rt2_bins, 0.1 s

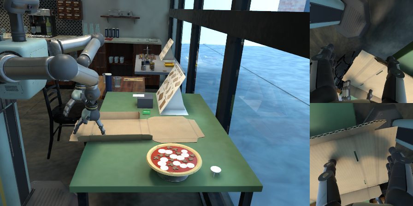R 394 -93 829, -13 14 -98, -99 6 14, 126, tips 0 -75 145, 23 74 147, 0 74 147, -23 74 147. L 287 100 847, -10 -20 -97, 87 46 -19, 126, tips 0 76 145, 23 -74 147, 0 -74 147, -23 -74 147. Base. Camera 656 -1282 1459, 6 93 -36, 100 -5 4

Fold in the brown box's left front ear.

0 128 128 128 128 128 128 20 128 128 128 128 128 128 128 128 128 128 128 128 127 126 128 128 129 128 0 128 128 128 128 128 128 128 128 128 128 128 128 128 128 128
